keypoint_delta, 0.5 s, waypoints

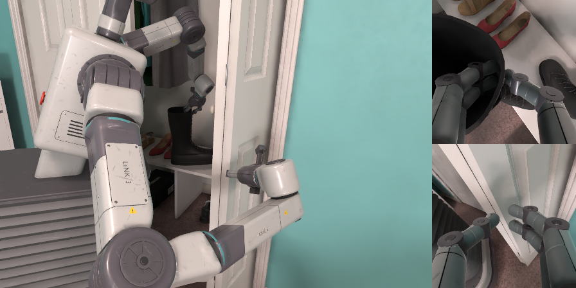R 87 407 799, -30 44 85, 95 22 22, 10, tips 0 -14 146, 12 13 147, -12 13 147. L -115 440 1587, -31 77 55, 87 1 49, 4, tips 0 6 144, 12 -15 146, -12 -16 146. Camera 1153, 2 36 93, 100 -5 0

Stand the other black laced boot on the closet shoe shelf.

R500500500495498499503500501t500499500i500500500m500500500 L490482571547501509550501526t500480489i500519492m500522489
